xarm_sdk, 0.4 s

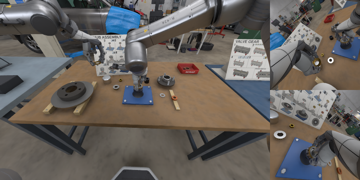R 547 0 81, 0 0 -100, 97 -26 0, 47, tips 13 19 134, 26 81 135, 6 82 135, -11 47 60. L 577 215 210, 0 0 -100, -82 57 0, 29, tips 14 -25 134, 26 -71 136, 7 -71 136, -11 -47 60. Base. Camera 138 5 414, 74 2 -67, 3 -100 0
right.set_servo_cartesian([547.2, -0.2, 80.8, -179.9, 0.0, 75.2])
right.set_gripper_position(382)
right.move_thumb(13.3, 18.6, 133.9)
right.move_index(26.4, 80.9, 135.5)
right.move_middle(6.1, 81.9, 134.9)
right.move_ring(-10.8, 47.0, 60.1)
left.set_servo_cartesian([577.0, 214.5, 209.5, 179.9, 0.0, -124.9])
left.set_gripper_position(241)
left.move_thumb(14.4, -25.2, 134.2)
left.move_index(26.1, -71.1, 135.5)
left.move_middle(6.7, -70.5, 135.5)
left.move_ring(-10.6, -46.7, 60.2)
base.move(0.0, 0.0, 0.0)

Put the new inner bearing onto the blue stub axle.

right.set_servo_cartesian([547.0, -1.0, 74.8, -179.9, 0.0, 75.1])
right.set_gripper_position(260)
right.move_thumb(13.3, 48.4, 126.9)
right.move_index(23.9, 68.1, 132.5)
right.move_middle(7.1, 68.9, 131.9)
right.move_ring(-10.8, 47.0, 60.0)
left.set_servo_cartesian([577.1, 214.4, 209.8, 179.9, 0.1, -124.9])
left.set_gripper_position(120)
left.move_thumb(11.4, -37.3, 131.1)
left.move_index(24.5, -63.4, 133.6)
left.move_middle(6.6, -67.3, 134.5)
left.move_ring(-10.6, -46.8, 60.2)
